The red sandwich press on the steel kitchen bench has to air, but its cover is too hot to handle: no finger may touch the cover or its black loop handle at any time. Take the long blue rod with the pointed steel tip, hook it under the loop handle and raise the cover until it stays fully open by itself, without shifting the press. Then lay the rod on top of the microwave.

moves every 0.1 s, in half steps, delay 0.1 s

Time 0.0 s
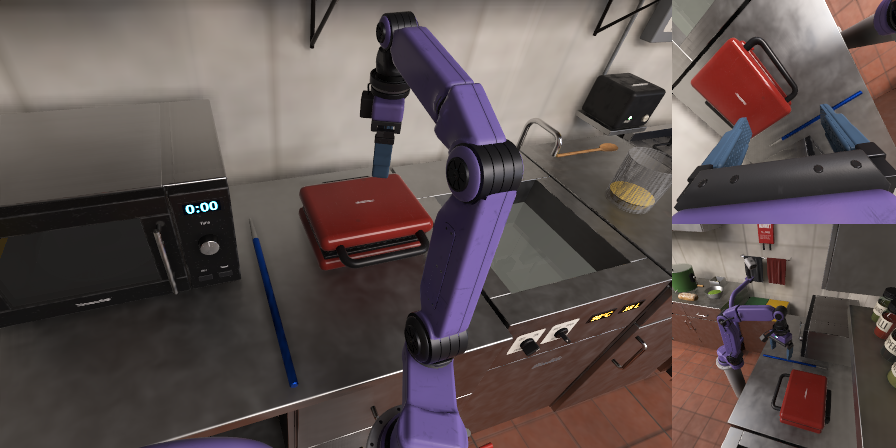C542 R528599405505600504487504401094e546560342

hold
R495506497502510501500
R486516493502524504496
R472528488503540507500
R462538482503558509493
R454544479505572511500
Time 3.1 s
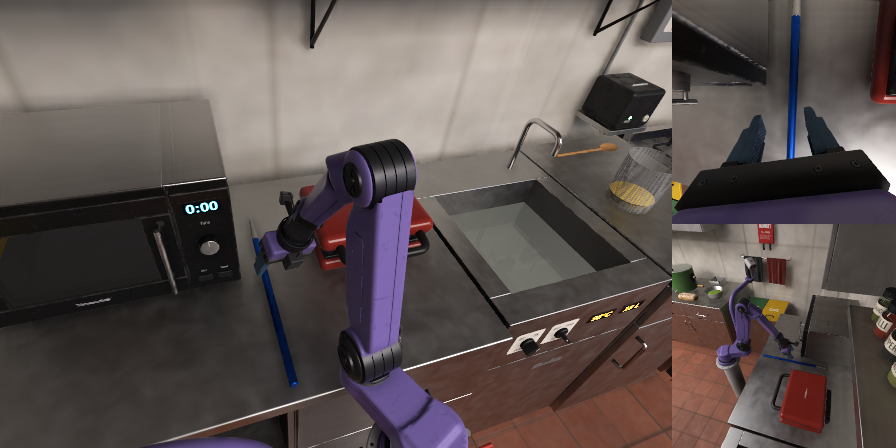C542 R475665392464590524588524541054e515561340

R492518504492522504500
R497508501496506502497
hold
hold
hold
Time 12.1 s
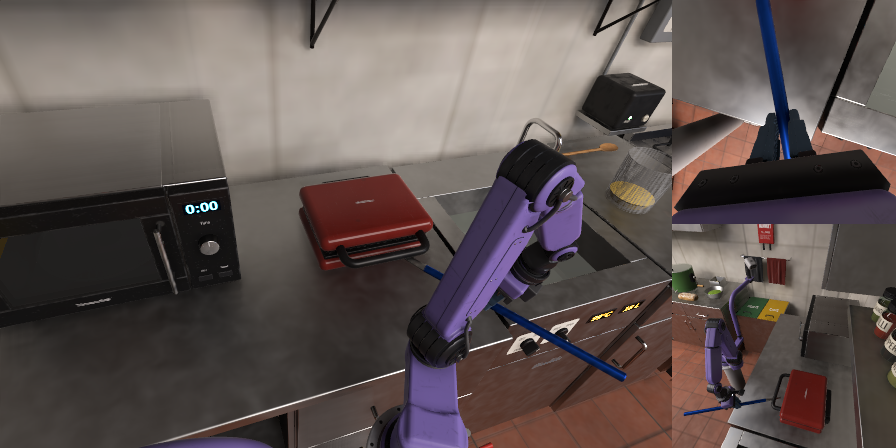C542 R590661378480596519569500573017e559560340

R480408515513500513500
R478418519512500511500
R478432519509500511500
R482438517508500510500
R486436514
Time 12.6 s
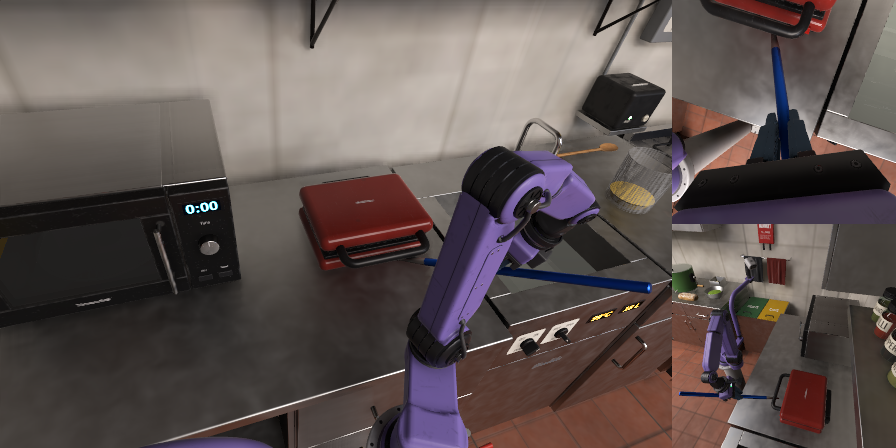C542 R584640382472593525568501573017e548560334

R492432512505500503500
R496428514
R493414522
R490406529
R488402540513504509500
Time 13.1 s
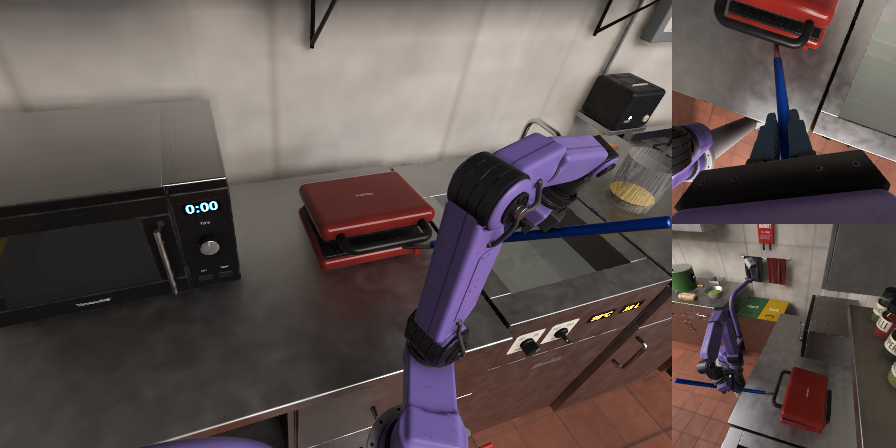C542 R583619385473594522567501574017e545560332

R489404545515504510500
R488410554515504513500
R486416563517502514500
R484422574517502514500
R483432580515502513500
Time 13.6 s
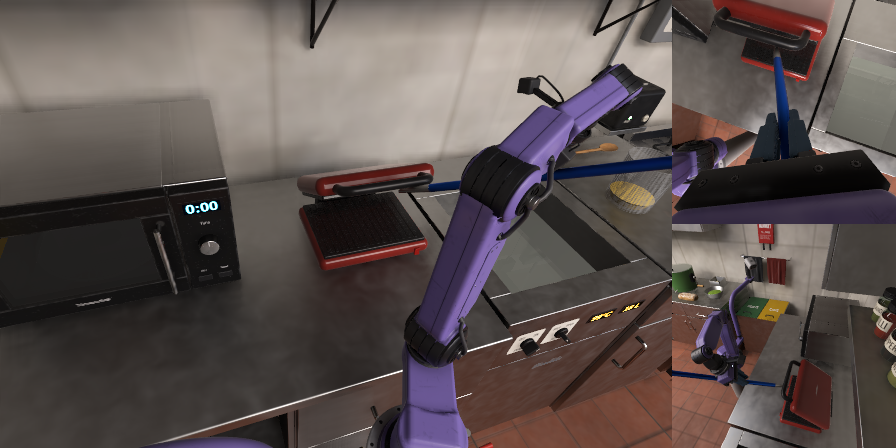C542 R579595400466589531568500574017e551560337

R478442586514502514500
R476452590514502514500
R474462593515500513500
R474472593514500512500
R475484591512502511500
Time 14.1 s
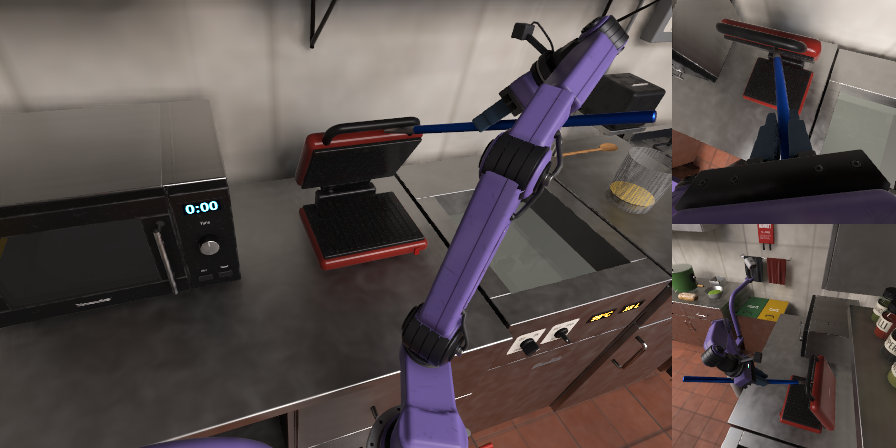C542 R572583425456580540568500574017e560563352

R476490585511502509500
R480494569
R483494554505500503500
R485496548
R485496548
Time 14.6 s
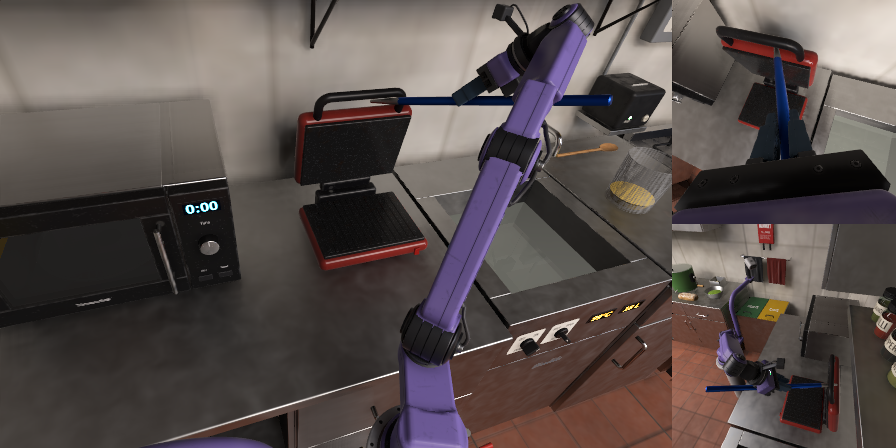C542 R567582443453576544568500573017e564568365

R487496542
R489498534
R495498518
R498500506
hold
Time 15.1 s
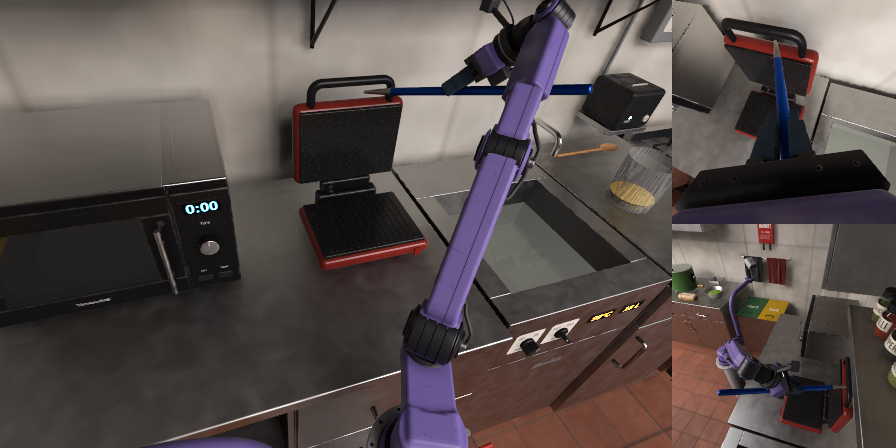C542 R564582450452576545568500573017e566573373

hold
R501498498
hold
hold
hold
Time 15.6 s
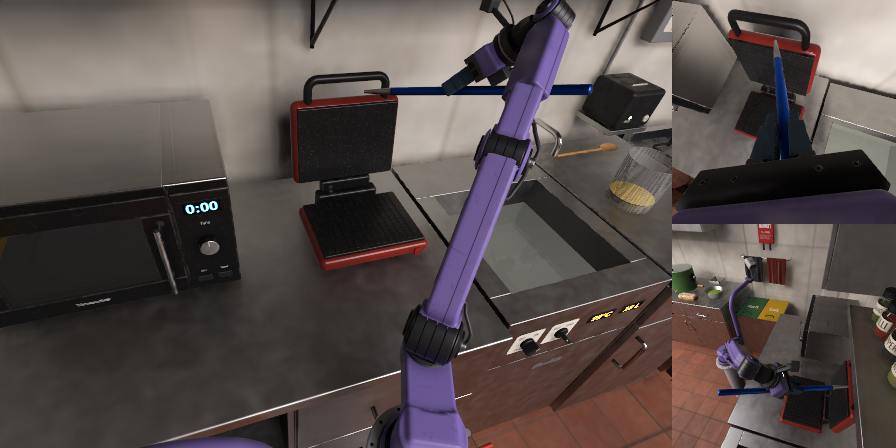C542 R564581450452576545568500573017e566573373

hold
hold
hold
R490500486501500503500
R475502469502498504500
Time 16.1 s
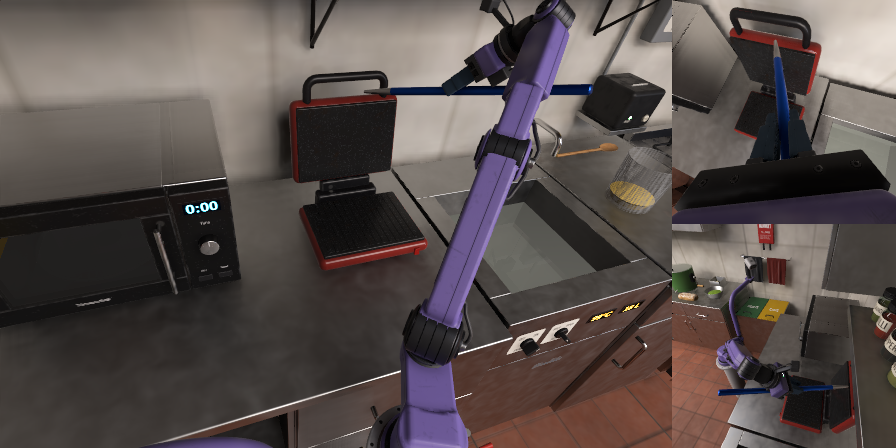C542 R563582449451575545568500573017e565571371

R456504454505494503500
R440508443504492505500
R423510443506490506500e433468428
R413512451506490506500
R403514461504490508500
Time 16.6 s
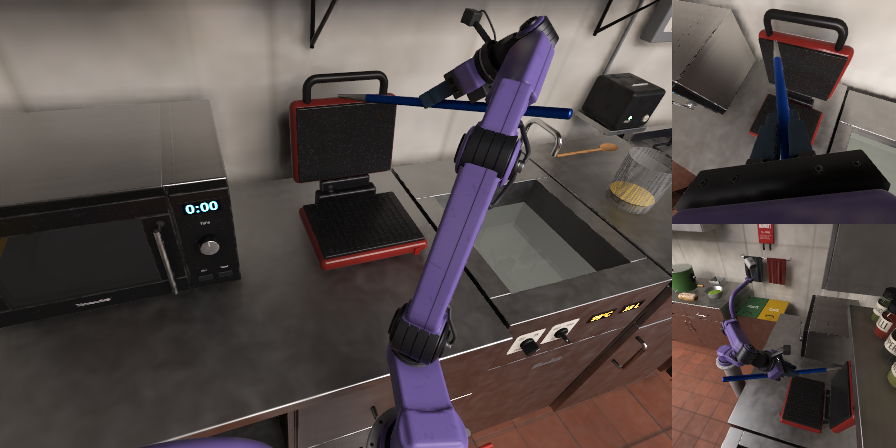C542 R545584436444569546563499578017e548562351

R400516474503490507500
R399516482504488505500
R396514486504488505500
R398514487503490507500
R398516487503490507500
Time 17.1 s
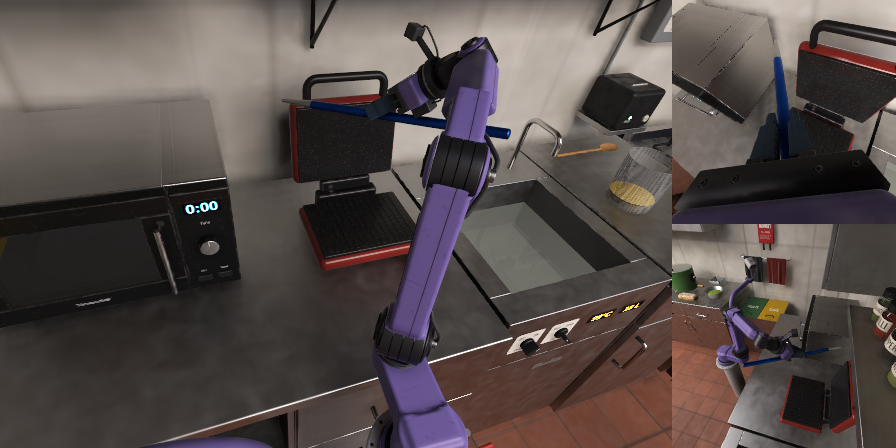C542 R517589430436564542555500584017e537560341

R397514489504490508500
R397514489504490505500
R397514491504490505500
R397514491503492507500
R396514493503492507500
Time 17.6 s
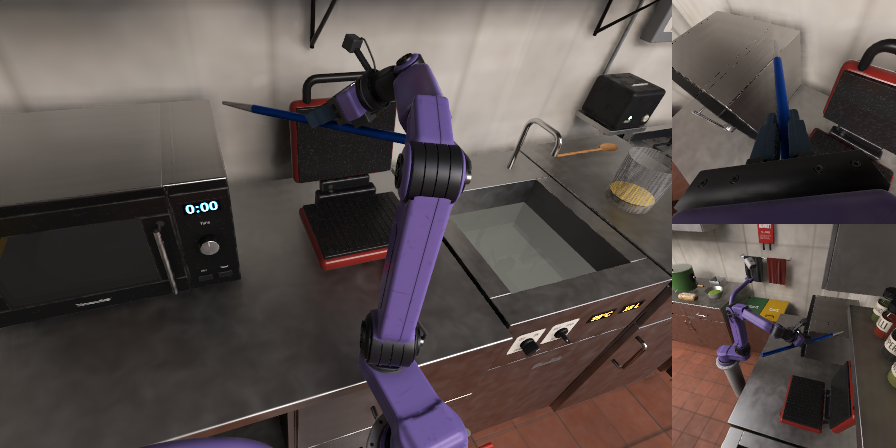C542 R488593428428558538547500588017e529560338

R398512494502492504500
R399512497502492504500
R399510497502492504500
R396510497502492504500
R397508499502494504500
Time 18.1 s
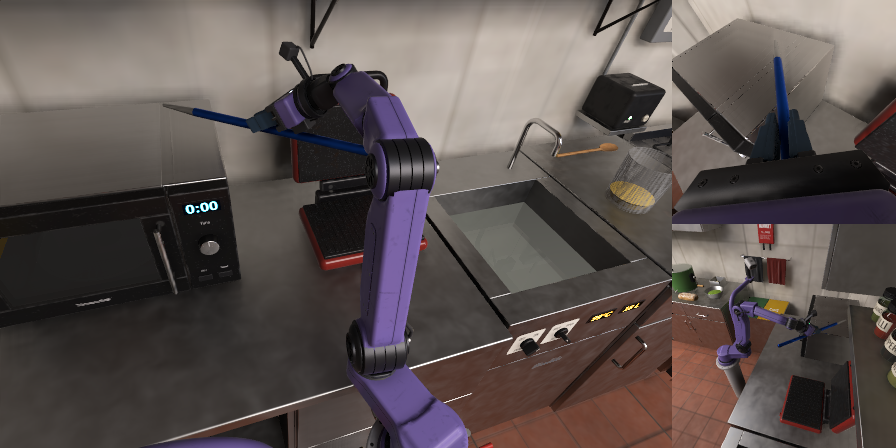C542 R460597426423555534540500591017e521561342

R398508501501494503500
R400508502501494503500
R398508504
R397506503502496501500
R397506503501494503500
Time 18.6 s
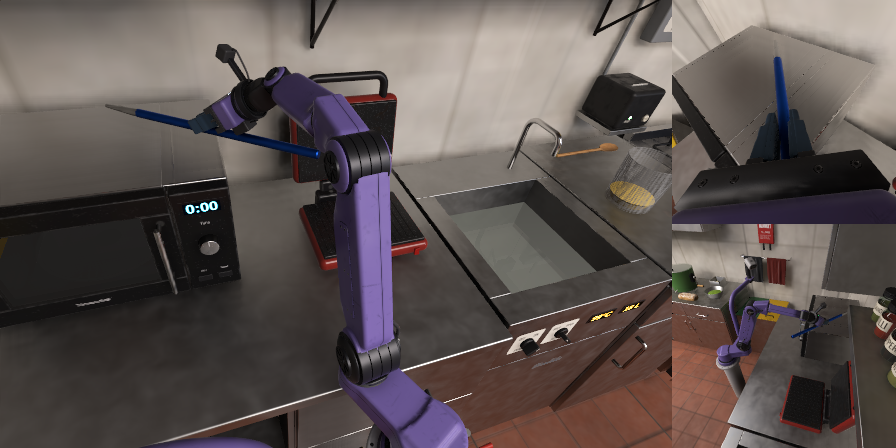C542 R431599427421553530536500593017e508565350

R398508504501494503500
R397508506502496501500
R398506504501496503500
R398506504502494504500
R400506505
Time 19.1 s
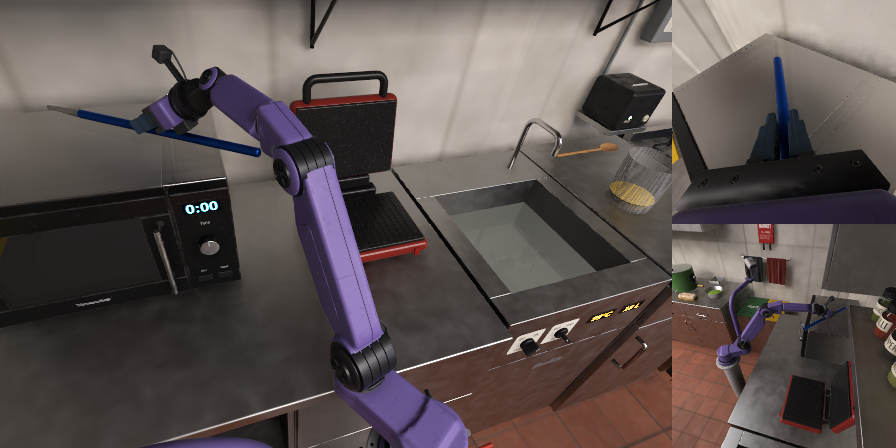C542 R402602427418551526531500595017e491576359

R417506505502496501500
R435504504501496503500
R445502506
R458518505
R474540502500498500500
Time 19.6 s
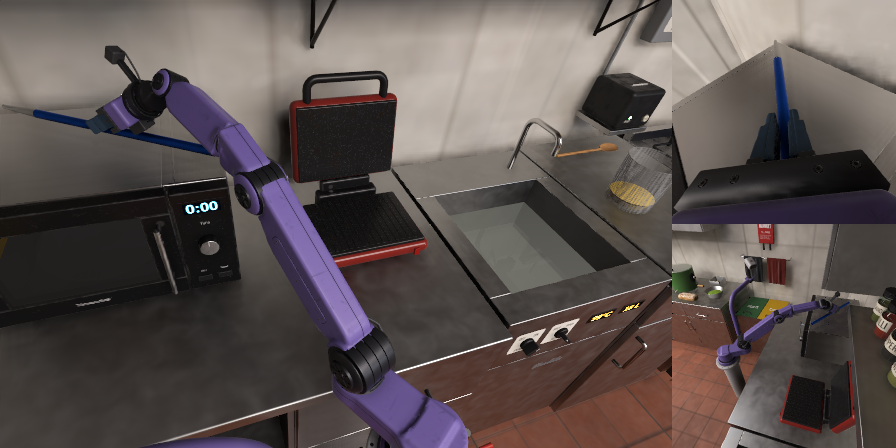C542 R384605428417551524528500596017e477592367

R489542502
R497532501
R502518501
hold
hold
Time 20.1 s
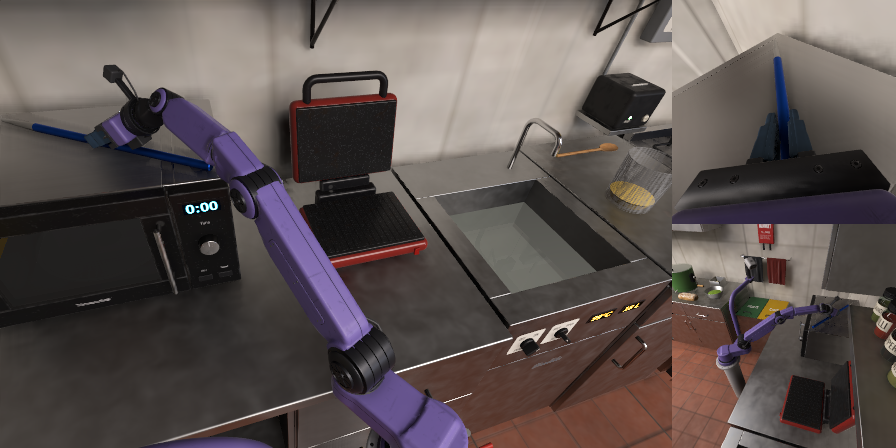C542 R382612428416550524527500596017e476592367

hold
hold
R503504499501502498526
hold
R501502498499500497500
hold
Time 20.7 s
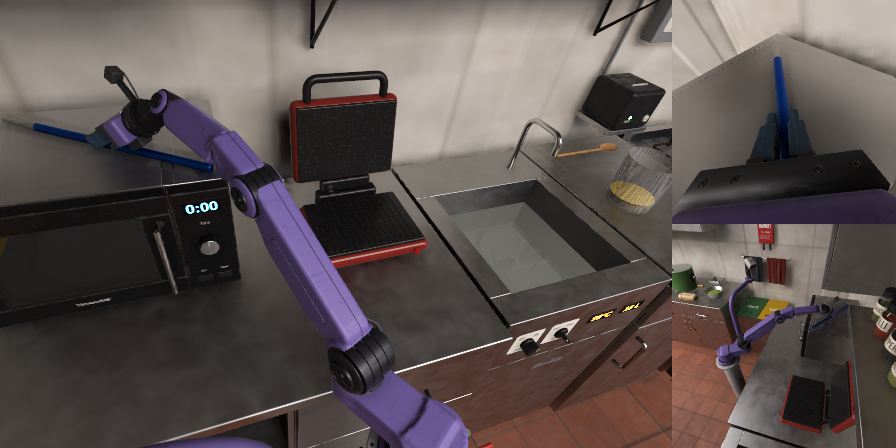C542 R382612428417549524528500596017e477591366

hold
hold
hold
R503490499
R507474497500500500503
R512458496
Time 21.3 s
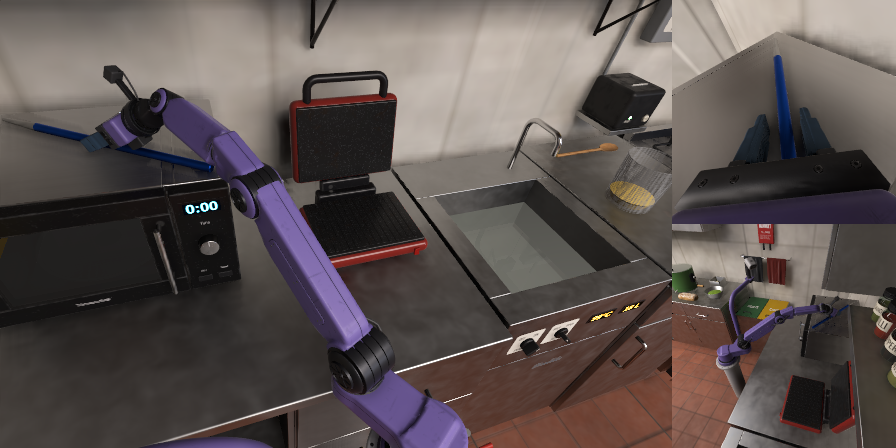C542 R383611428417550524528500596046e477591366

R518446495500500500507
R526446486
R534452475500500500512
R543462464
R555474455
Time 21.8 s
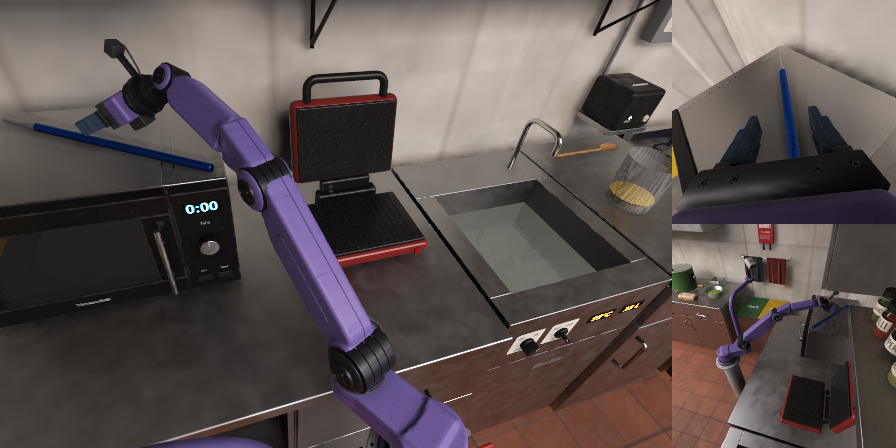C542 R390597424417550524528500596065e484580360

R560480446500500500513
R566482441
R567484439498500499511e557450430
R562486443e551462435
R555488450498498499505e546474446
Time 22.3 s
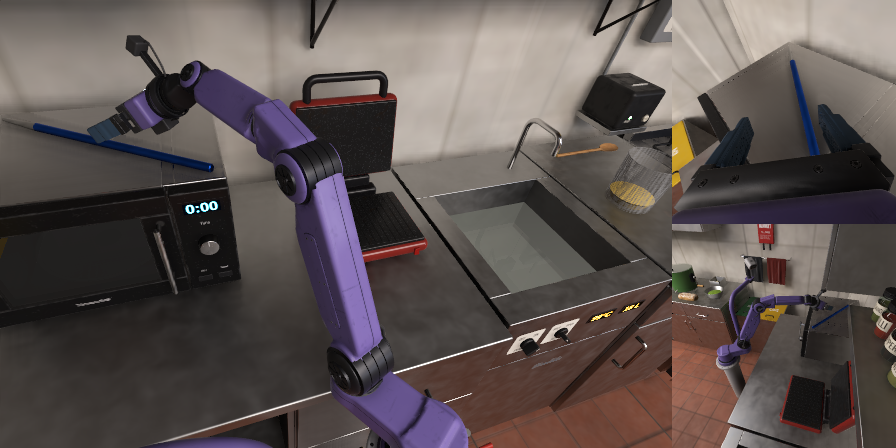C542 R407592409417550525528500596089e500565342

R542492463
R526496476
R511498491
hold
R500500500
